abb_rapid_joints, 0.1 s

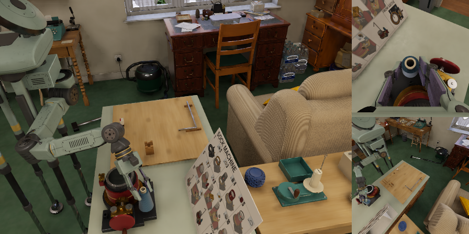R joints 108 83 -76 101 -123 81 50, 562 -568 129, 30 -53 -79, -87 -50 0, 42. Torso joints 610. Base. Camera 617 -1242 942, 10 80 -59, 98 -17 -5
MoveAbsJ [107.9,83.2,-75.9,100.5,-123.0,80.7,50.2], vmax, fine, tool0;
g_MoveTo 41.9;
Set_torso [609.7];
Set_base [0.0,0.0,0.0];

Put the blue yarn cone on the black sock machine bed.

MoveAbsJ [108.0,82.8,-76.5,100.7,-123.5,80.3,50.3], vmax, fine, tool0;
g_MoveTo 32.6;
